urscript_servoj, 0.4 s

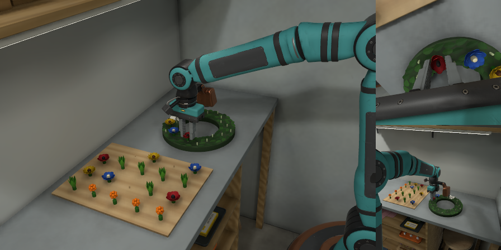R joints -10 4 108 0 68 96, 671 105 51, 1 0 -100, 100 6 1, 27. Camera 36 915 692, 53 -68 -51, -80 -60 -4
servoj([-0.1702, 0.0755, 1.8778, -0.0008, 1.1786, 1.6802])
rq_move(193)

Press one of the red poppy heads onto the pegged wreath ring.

servoj([-0.1722, 0.0849, 1.8903, -0.0053, 1.1643, 1.6847])
rq_move(227)
